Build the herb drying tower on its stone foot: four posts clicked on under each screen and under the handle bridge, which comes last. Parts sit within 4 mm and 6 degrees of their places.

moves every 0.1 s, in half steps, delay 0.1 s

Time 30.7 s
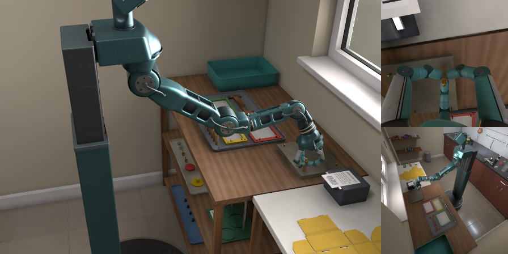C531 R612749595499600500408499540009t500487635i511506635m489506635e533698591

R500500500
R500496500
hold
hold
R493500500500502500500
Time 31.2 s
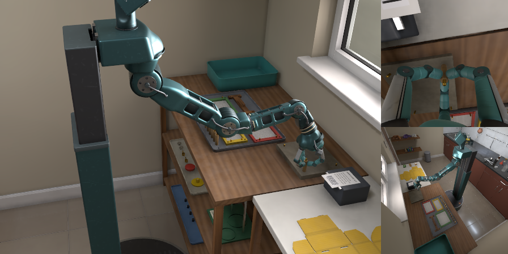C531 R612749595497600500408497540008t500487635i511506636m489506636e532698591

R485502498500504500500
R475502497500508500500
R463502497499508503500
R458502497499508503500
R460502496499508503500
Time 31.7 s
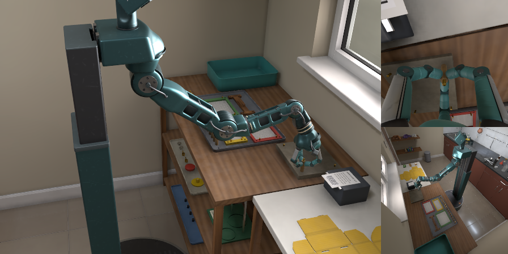C531 R609749595498600501410498544008t500487636i510506636m489506636e530702591

R462502495499508503500
R465502496499506503500
R474502495499504503500
R483502496
hold
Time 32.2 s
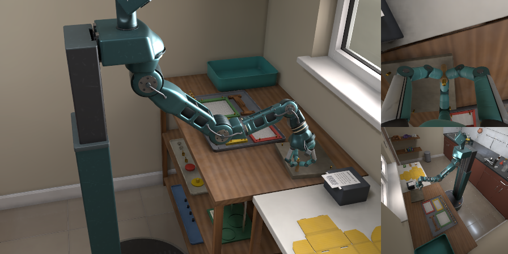C531 R604749595498600501413498549008t500487636i510506636m489506636e526706591

hold
R485502495499502503500
R479502496499506503500
R473502498498508501500
R468502498498508501500
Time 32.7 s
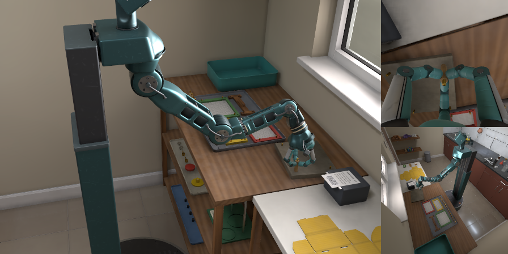C531 R603749595498600501414498551008t500487636i510506636m489506636e526706591

R465502500499508503500
R464502499499508503500
R467502499499508503500
R471502499499506503500
R482502497
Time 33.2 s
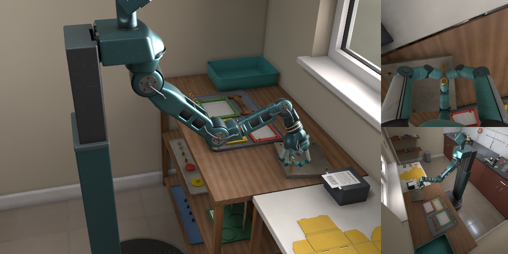C531 R599749595499600501418498557008t500487636i510506636m489506636e523709591

R491502496
R493500497
R493498497
hold
hold
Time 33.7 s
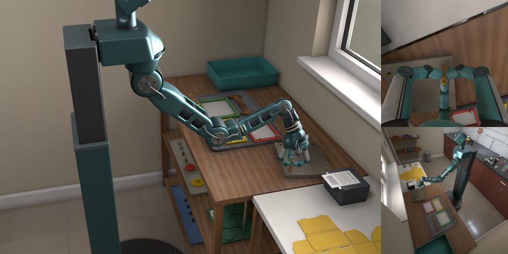C531 R598749595498600501418497557008t500487636i510506636m489506636e523709591

R496496498
R499496498
R500496500
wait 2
R499500498t500510493i487492489m514492489
R499502498t500500499i499500500m501500500
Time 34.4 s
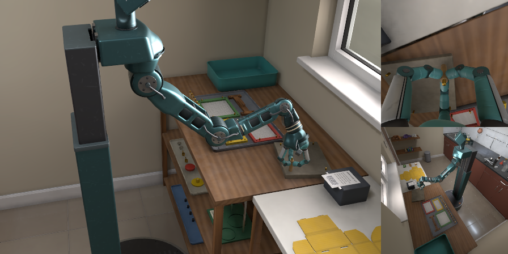C531 R598749595497600501418497557008t500487636i510506636m489506636e523709592

Rt500499500i501500500m499500500
R500498500t500498500i501501500m499501500
R500478500t500498500i502501500m498501500
R498456501t500497500i502501500
R493450504t500492500i508504499m492504499
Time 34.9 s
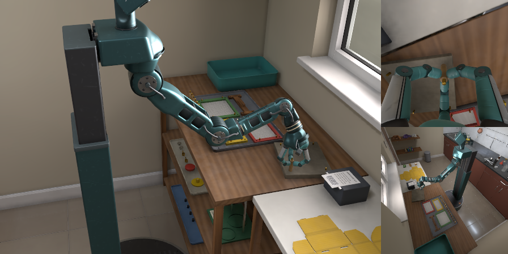C531 R598747595497600501418497557013t500484636i512507637m487507637e524708592

R484460512500496500500t500494500m493504499
R465472526500490500500m495503500
R443478542500482500500
R427488557500474500500i501500501
R420500561500468500500t500500501
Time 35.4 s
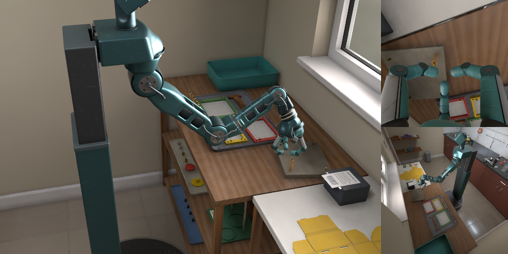C531 R591737601498600501414498552028t500478636i519511636m481511636e521710594

R421506558500464500500
R426506555500462500500
R429506553500462500500
R431506552501464502500
R433506551501464502500
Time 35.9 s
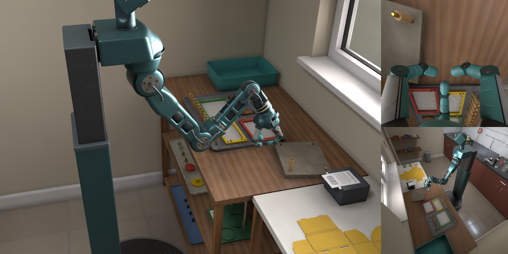C531 R571738616499600500402499522028t500478637i519511637m481511637e507720598

R434506550500464500500
R434506550500464500500
R433504551500464500500
R429504553500464500500
R426506555500464500500
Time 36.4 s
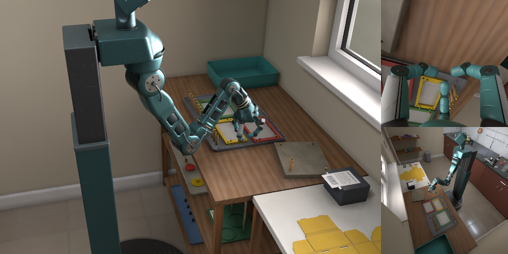C531 R554739630500600499401500489028t500478637i519511637m481511637e495725600

R422508557501464502500
R422510560501468502500
R431512552501476502500
R447514540502482499500
R466518525
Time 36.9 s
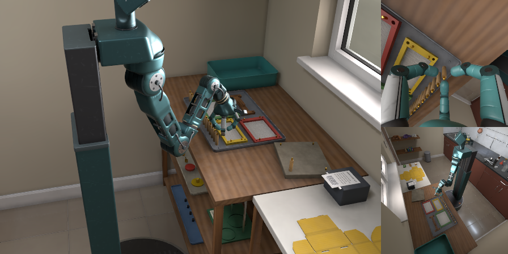C531 R534741645500600499408500460028t500478637i519511637m481511637e485728602

R482520513501496502500
R493514504501498502500
hold
hold
hold
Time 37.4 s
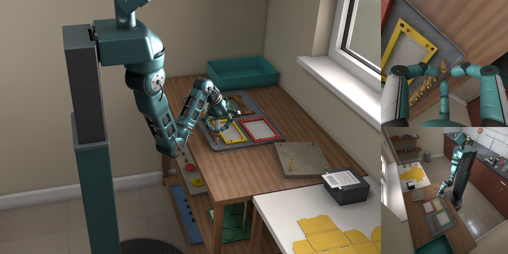C531 R529745648500600500411500455028t500478637i519511637m481511637e481730601

R501520502t500505500i495497500m504497500
R501538502
R500542500t500505500m505497500
R500532500t500504500i495497500m505497500
R500518500t500504500i495497500m505497500
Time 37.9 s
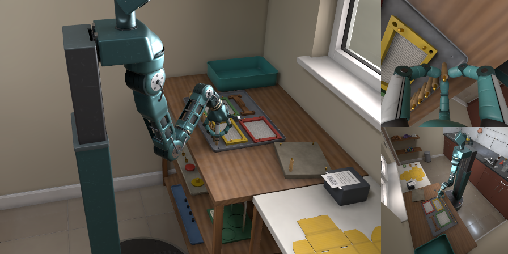C531 R529752648500600500411500455018t500483637i515509637m485509637e479731598

Rt500504500i495497500m505497500
Rt500505500i495497500m505497500
R500498500t500503497i494497496m505497496
R500488500t500510491i485491486m515491486
R502476499t500517484i477487475m523487475
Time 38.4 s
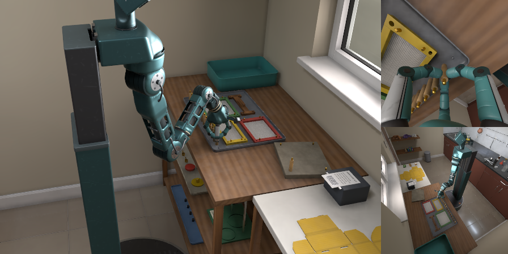C531 R529753648500600500411500455009t500487637i511506638m489506637e478731597

R509460499t500518485i476486474m524486475
R518452498500502500500
R536460497500506500500
R552474494500510500500
R575486492498514501500
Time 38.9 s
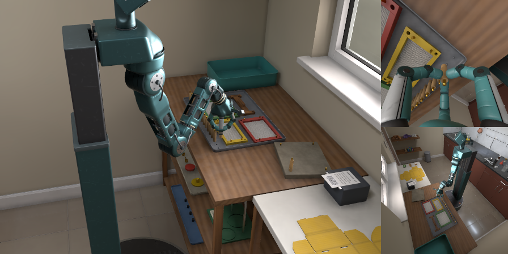C531 R534743648500600500409500458008t500487636i511506636m489506636e484729602

R594492489500520500500
R603492488500524500500
R606492489500526500500
R606492489499528498500
R603494488501530497500
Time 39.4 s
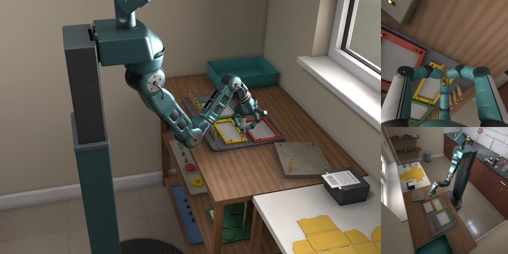C531 R560741645499600500403499477008t500487636i511506636m489506636e499722607

R603494488501528497500
R605494487501526497500
R600496488499524498500
R591498491499520498500
R573502493501514497500
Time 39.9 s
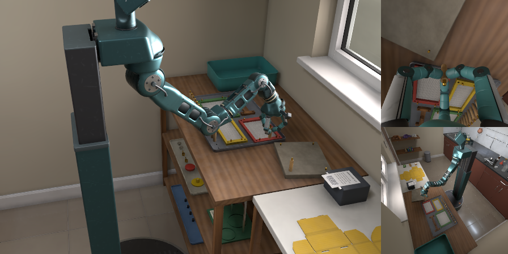C531 R587740641499600499400499500008t500487636i511506636m489506636e516709610

R552508496501508497500
R529514498
R515516498
hold
R500504500
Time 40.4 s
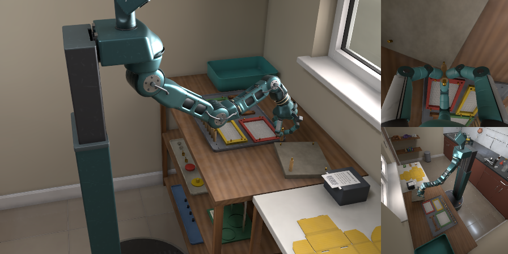C531 R597742640500600499400500506008t500487636i511506636m489506636e523701611

hold
hold
hold
hold
R501510502502502503500
R499520503501502506500
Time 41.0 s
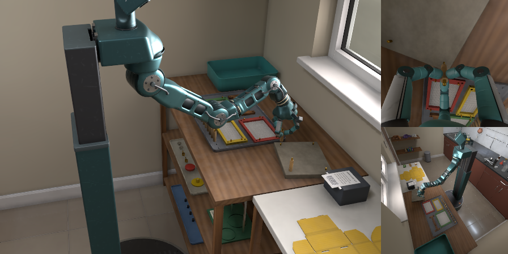C531 R597743640500600499400500506008t500487636i511506636m489506636e523702611

R501524502
R501526502501500502500
R500528500
R500528500
R498528501
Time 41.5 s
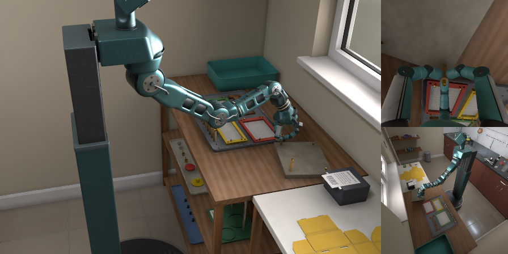C531 R597748640498600501400498506009t500487636i511506636m489506636e523701611

R498534501
R501534502
R501530502
R501514502
R501498502
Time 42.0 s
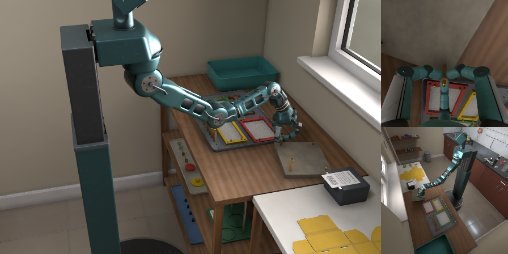C531 R597749640499600501400499506009t500487635i511506636m489506635e523701611

R501496502
hold
hold
R494498499500498500500
R491500496500496500500
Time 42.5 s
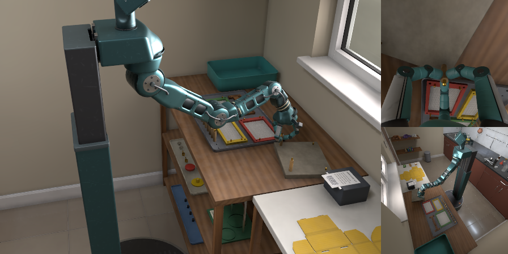C531 R597749640497600501400497506008t500487635i511506636m489506636e523701611

R482500494500494500500
R475500490498492501500
R471500487498492501500
R468500487499492503500
R470500486499494503500
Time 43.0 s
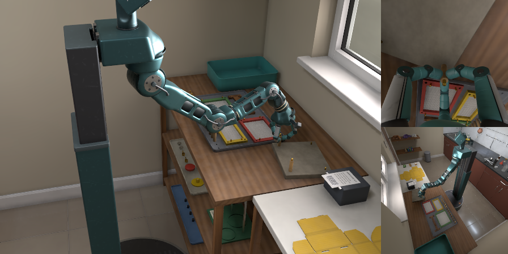C531 R594749639498600501400498500008t500487635i510506636m489506636e521705609

R475500490499494503500
R487500494
R498500501
R501498502
R501496502
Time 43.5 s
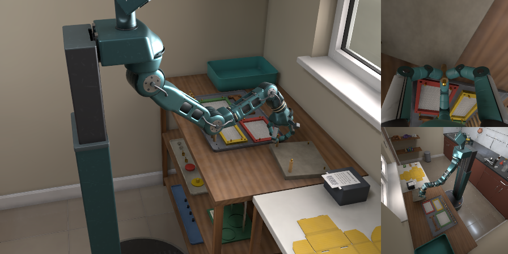C531 R592749638497600500400497497008t500487635i511506636m489506636e519707608

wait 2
R500498500t500510493i486492489m514492489
R500500500t500500499i499500500m501500500
Rt500499500i501500500m499500500
R500496500t500498500i501501500m499501500
R500476500t500498500i502501500m498501500
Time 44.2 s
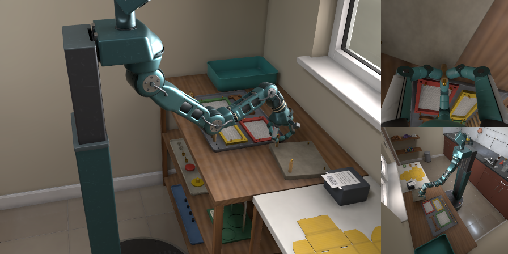C531 R592748638497600501400497497010t500486636i511507637m489507637e519707608

R498454501t500497499i502501499m498501499
R491452501t500492500i508504499m493504499
R479464504500498500500t500494501
R453474512498494501500t500496501i505503500m495503500
R427478519499488498500
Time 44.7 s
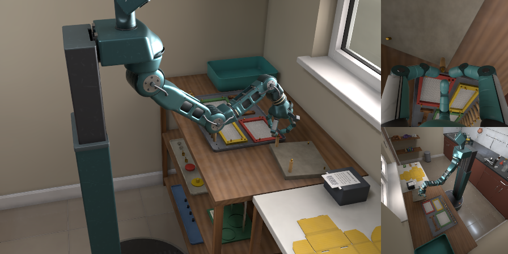C531 R590740639497600501400497497024t500479636i518510636m483510636e520706609

R404490524499484498500
R392502526500480500500
R390508527498476501500
R390510527500474500500
R391512529500474500500
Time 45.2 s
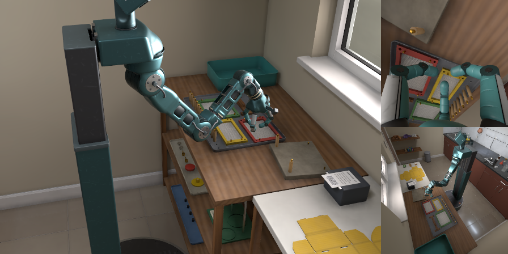C531 R566737645499600500402499481028t500478636i519511636m481511636e505717610

R390512527500474500500
R391512529500476500500
R396512526500480500500
R413514523498484501500
R432518516499490503500
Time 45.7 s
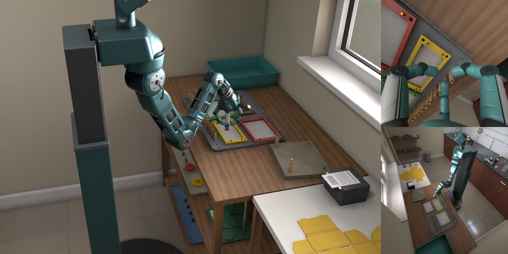C531 R538740653501600500408501460028t500478636i519511636m481511636e488726608

R457520510501494502500
R478520506
R492514502
hold
hold
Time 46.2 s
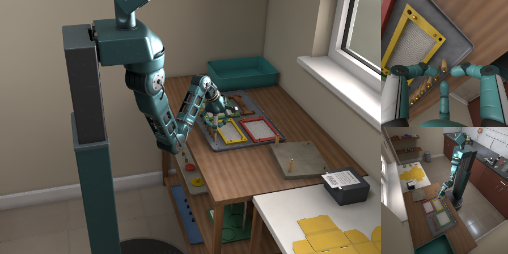C531 R527745656501600500411500455028t500478636i519511636m481511636e482728605

hold
R502520499t500506500i496498500m504498500
R502538499
R500542500i496498500
R500532500t500504500i496498500m504498500
